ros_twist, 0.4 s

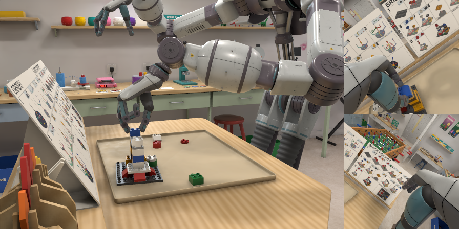R 650 -300 427, 0 0 -100, 100 0 0, 119, tips 21 -14 152, 30 130 154, 6 130 155. L 747 206 131, 0 0 -100, -98 21 0, 12, tips 22 -37 153, 23 -82 154, 9 -56 79. Camera 1064 1140 390, -42 -88 -22, -90 43 -1

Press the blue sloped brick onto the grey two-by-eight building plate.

right_twist: {linear: {x: 0.000, y: 0.000, z: 0.000}, angular: {x: 0.00, y: 0.00, z: 0.00}}
right_gripper: {position: 0.119}
right_thumb: {thumb_x: 0.000, thumb_y: 0.000, thumb_z: 0.000}
right_index: {index_x: 0.000, index_y: 0.000, index_z: 0.000}
right_middle: {middle_x: 0.000, middle_y: 0.000, middle_z: 0.000}
left_twist: {linear: {x: -0.002, y: -0.001, z: -0.031}, angular: {x: 0.00, y: -0.01, z: 0.00}}
left_gripper: {position: 0.000}
left_thumb: {thumb_x: 0.000, thumb_y: 0.000, thumb_z: 0.000}
left_index: {index_x: 0.000, index_y: 0.000, index_z: 0.000}
left_middle: {middle_x: 0.000, middle_y: 0.000, middle_z: 0.000}
